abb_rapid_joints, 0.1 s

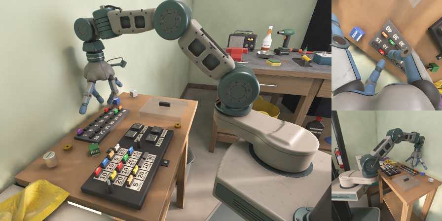R joints 5 -34 41 61 -1 78 -89, 646 228 80, -1 0 -100, -49 87 0, 160, tips 0 -126 136, 18 0 157, 0 126 136, -18 0 157. Torso joints 530. Base. Camera 19 482 387, 63 -60 -50, -69 -72 -2
MoveAbsJ [4.7,-34.3,40.8,61.2,-0.8,78.4,-88.7], vmax, fine, tool0;
g_MoveTo 160.4;
Set_thumb [0.0,-126.3,135.8];
Set_index [18.1,0.0,157.4];
Set_middle [0.0,126.2,135.8];
Set_ring [-17.9,0.0,157.2];
Set_torso [529.7];
Set_base [0.0,0.0,0.0];

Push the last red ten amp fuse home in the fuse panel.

MoveAbsJ [4.1,-32.6,44.4,58.8,0.6,76.5,-91.0], vmax, fine, tool0;
Set_thumb [0.0,-125.6,136.3];
Set_index [18.0,0.0,157.4];
Set_middle [0.0,126.4,135.6];
Set_ring [-17.6,0.0,156.7];
